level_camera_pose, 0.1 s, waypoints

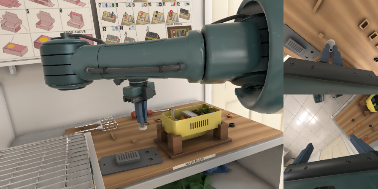R 485 -23 615, 0 100 0, -99 0 16, 110. L -20 246 627, 0 100 0, 68 0 73, 11. Base. Camera 1213, -2 25 97, 100 9 0
R621494404500600500401500516110 L495561407500600500568500573011 B500500500

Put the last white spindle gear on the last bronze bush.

L502543402500600500580500560000
